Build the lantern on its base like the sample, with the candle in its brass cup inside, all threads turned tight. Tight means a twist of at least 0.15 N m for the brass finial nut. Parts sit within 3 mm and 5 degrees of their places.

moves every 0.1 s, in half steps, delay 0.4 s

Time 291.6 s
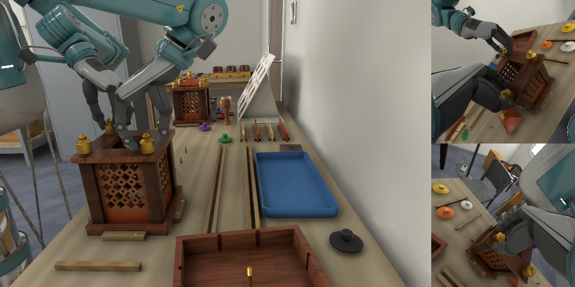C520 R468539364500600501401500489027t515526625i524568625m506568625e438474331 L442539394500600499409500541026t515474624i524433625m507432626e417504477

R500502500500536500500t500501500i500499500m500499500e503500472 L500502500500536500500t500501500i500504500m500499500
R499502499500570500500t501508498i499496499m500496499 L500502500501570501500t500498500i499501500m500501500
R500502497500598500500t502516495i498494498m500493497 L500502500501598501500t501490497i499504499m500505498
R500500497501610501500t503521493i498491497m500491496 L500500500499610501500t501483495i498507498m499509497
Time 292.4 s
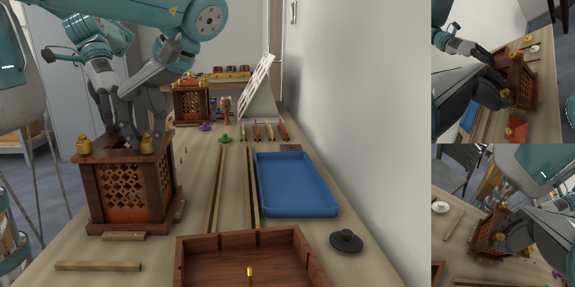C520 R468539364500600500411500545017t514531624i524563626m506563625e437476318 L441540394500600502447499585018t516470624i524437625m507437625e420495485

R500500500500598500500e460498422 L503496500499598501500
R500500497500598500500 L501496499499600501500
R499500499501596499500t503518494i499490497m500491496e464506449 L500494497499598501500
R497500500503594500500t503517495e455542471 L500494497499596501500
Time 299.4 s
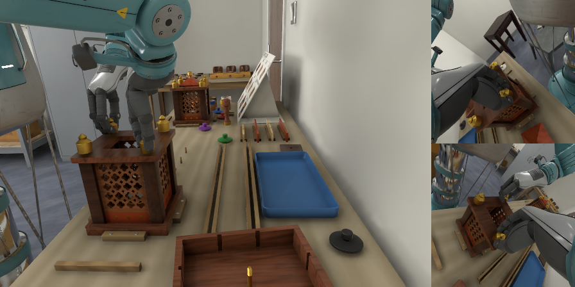C520 R468539363500600500469500595017t515532624i524564625m506564625e430480295 L442540394501600501520499598017t516469624i524438625m506437625e430481486

R497500503500598500500e446586505 L500494497500602500500
R499500501500608500500e450596529 L499496499500610500500
R503498500501592499500 L499494499500590500500
R503498500501560499500 L499494499501556501500
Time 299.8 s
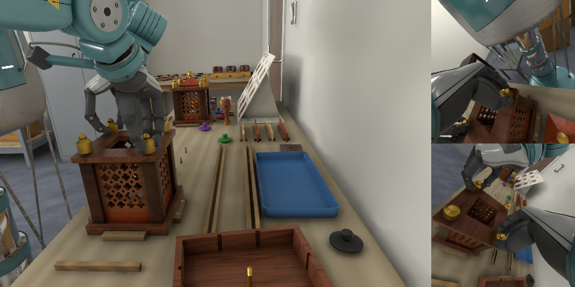C520 R467539364500600499536501593017t515532624i524564625m506564625e422481282 L442540394500600500578500562017t517469624i524437625m506437625e438479473

R503498500500536500500 L499494499503534500500t498484495
R500498500500528500500 L497496500501528499500t497489497i499505499m500507498
R500498500500526500500 L497496500500526500500
R500498500499524501500 L500496500500524500500
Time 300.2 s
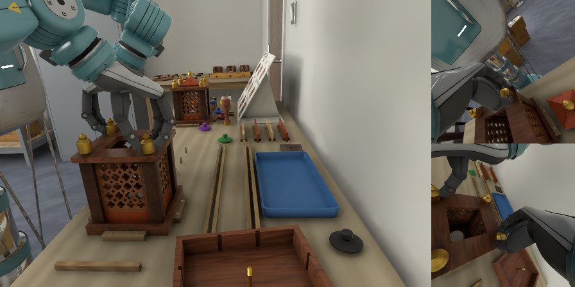C520 R467539364500600501585500552017t515532624i524564625m506564625e413497285 L442540394500600499600500502017t517469624i524437625m506437625e444478456

R500498500499516501500 L500496500500518500500
R500498500500508500500
R500498500
hold
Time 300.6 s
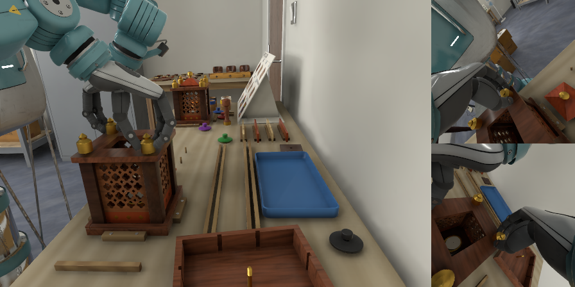C520 R467539364500600501594500533017t515532624i524564625m506564625e412500289 L442540394500600500598500482018t515470624i523437625m506437626e445477451

hold
hold
hold
L497494500
hold
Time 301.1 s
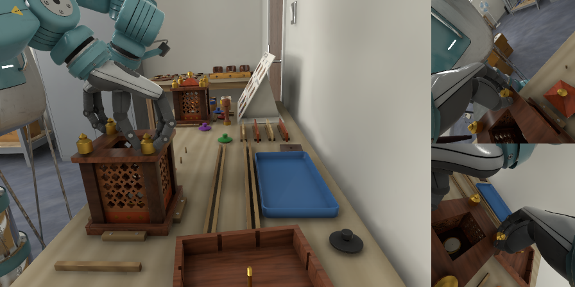C520 R467539364500600501596500528017t515532624i524564625m506564625e412501291 L442540394500600500597500476018t515470624i523437625m506437626e445477449

hold
Rt502518494 L499494499t500486496i500505498m499508496
R500498500500496500500t501509498i500496499m500496499 L499494499500498500500t500493498i500502499m500504498
R500498500500490500500t500499500i500501500m500501500 L499492499500492500500t500501500i500499500m500499500
R500498500499478499500 L500494500500478500500
R500500500499464499500t499499500i499502500m500502500 L501500501501462499500t500502500i499499500m500498500
R500504500499432501500t500499500i500502500m500502500 L501504501501432499500t500502500i500498500m500498500e489506555
R500504500500402503500t500498500i500503500m500503500e523440458 L501502501500404500500t500503500i500497500m500497500
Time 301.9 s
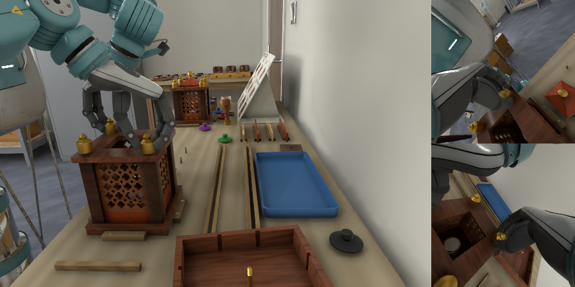C520 R467539364500600501595500530018t516531625i524564625m506564625e412501291 L442539394500600500597500478018t515470624i524437625m506437626e445477449

R500500500501392501500e540416464 L500500503499394501500i500497500
R500498500503398500500i500501500m500501500e553406482 L499500501499398501500
R503498497503404500500t500498500i500499500e549428508 L499502501500402500500m500499500
R504500496501406501500i500499500 L500502500500404500500
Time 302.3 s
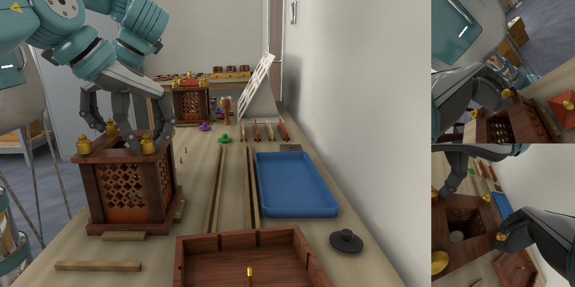C520 R467539364500600499578501562022t516529625i524566625m506566625e413497286 L442539394501600501599499514023t515473624i524435625m506434626e444478456

R500500500501404501500 L499500501500404500500m500500499
R499500501500400500500 L499500501500402500500e453520560
R500498503501394499500 L497500500500398500500e434556547
R500500503500388500500 L496502499500392500500e418590527
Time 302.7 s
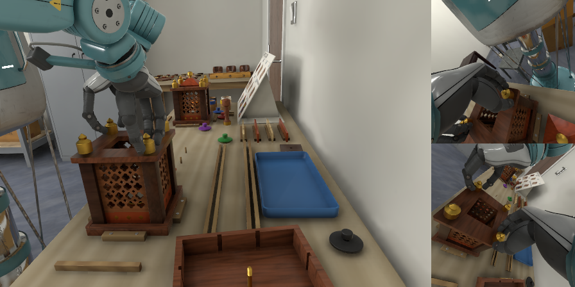C520 R468539363500600500517500598026t516527625i524567625m506568625e422481283 L442539394501600501564499577027t515474624i523432625m506432626e438479474

R500500503500384500500i500501500 L499502501500384500500e422592506
R499500501499382499500 L501502501499380499500
R500500500499384499500 L504500499500382497500
R501500499499398499500 L503498497500396497500
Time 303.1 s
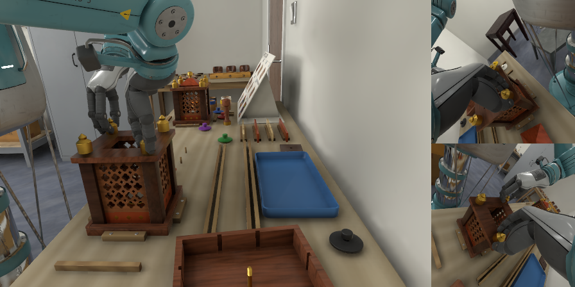C520 R468539364500600501448499585026t516526625i524567625m506568625e430480296 L441539394500600501499499600027t515474624i523432625m506432625e428484486

R501500499499416499500 L500498497501414499500
R501500499499448499500 L497500500501448499500
L500502500503478500500
R500500500499496499500
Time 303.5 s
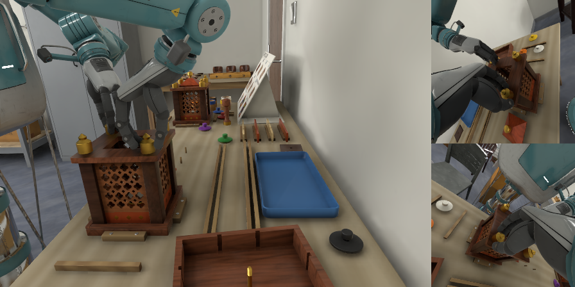C520 R468539364499600501402499520027t516526625i524568625m506568625e437476321 L441539394500600500426500567027t515474624i523432625m506432625e415501484

hold
hold
hold
hold
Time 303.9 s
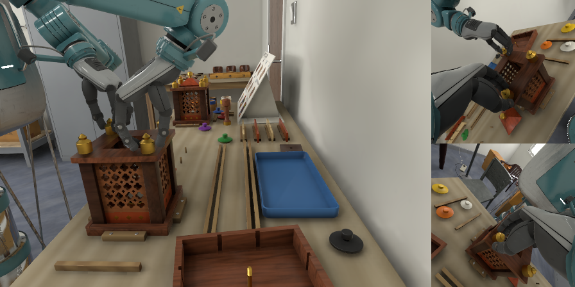C520 R468539364499600501401499489027t516526625i524568625m506568625e438474331 L441539394500600500408500540027t515474624i523432625m506432625e411510475

L500504500
hold
hold
hold
R500500500500504500500t500506499i500496500m500496500 L500500500500504500500t500495500i500504500m500504500
